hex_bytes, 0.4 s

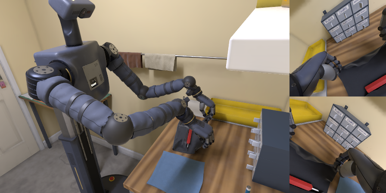R 228 557 624, 8 99 8, 93 -4 -38, 0, tips 16 48 121, 22 57 125, 4 56 124, -12 52 122, -28 54 109. L 301 558 814, -3 99 -11, -92 2 39, 0, tips 19 -50 120, 24 -60 126, 4 -51 122, -12 -53 122, -27 -54 109. Base. Camera 768, -4 44 90, 100 8 0

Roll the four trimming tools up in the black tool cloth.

82173171576A8257DFFFF80080080080080080080080080080080080080080080080F8F57198E98267D0FFF800800800800800800800800800800800800800800800800800800
